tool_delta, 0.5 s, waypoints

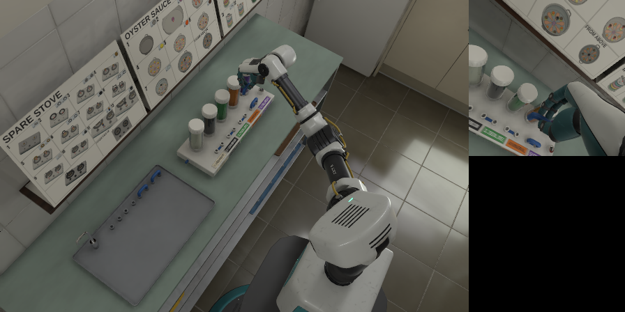R 139 1224 1032, 0 100 0, -84 0 54, 5, tips 15 36 124, 24 56 125, 6 57 125, -10 43 56, -22 41 51. Base. Camera 1485, 6 86 51, 100 -8 0

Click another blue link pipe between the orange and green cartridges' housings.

R498499608500500500495t503525489i497487495m499489494r500500500l500500500 B500500500
